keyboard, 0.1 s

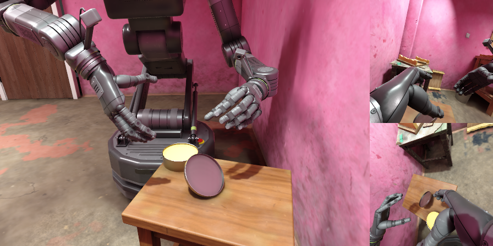R -77 177 504, 80 45 39, -2 68 -73, 96, tips 15 -21 118, 21 115 118, 4 115 120, -13 116 116, -28 114 96. L 58 205 506, -84 43 -33, -15 40 90, 89, tips 15 3 125, 21 -97 127, 4 -105 125, -12 -101 121, -28 -100 104. Camera 774, -2 40 92, 100 5 0

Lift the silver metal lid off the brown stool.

R> d3 f1 i1 l2 L> a2 r1 w2 k1 j2 z3 index 0 -2 -1
